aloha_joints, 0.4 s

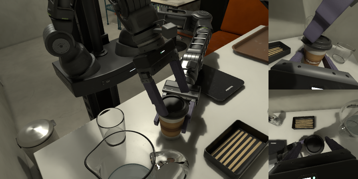R joints 103 -40 104 105 32 42 156, 577 -86 143, 44 9 -90, 21 -98 0, 98. L joints -129 -83 -111 113 77 -10 2, 577 -96 54, 44 -87 -24, -89 -45 0, 69. Torso joints 531. Camera 830 -374 472, -66 44 -61, 61 79 -9
[-2.251, -1.448, -1.933, 1.976, 1.342, -0.170, 0.037, 0.63, 1.798, -0.703, 1.809, 1.837, 0.554, 0.726, 2.729, 0.89, 0.531]

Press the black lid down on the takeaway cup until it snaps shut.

[-2.251, -1.448, -1.934, 1.975, 1.343, -0.170, 0.037, 0.60, 1.795, -0.701, 1.806, 1.834, 0.554, 0.727, 2.730, 0.62, 0.531]
